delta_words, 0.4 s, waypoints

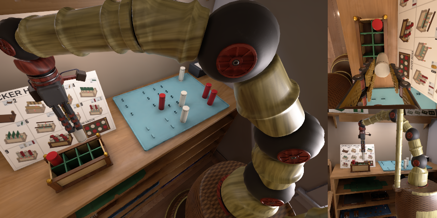R -284 429 332, 1 100 1, -55 0 84, 33. Base. Camera 1458, 5 72 69, 100 -7 0

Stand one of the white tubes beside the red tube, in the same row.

R left 43 down 25 near 42 tipaway 0 close 33 B500500500
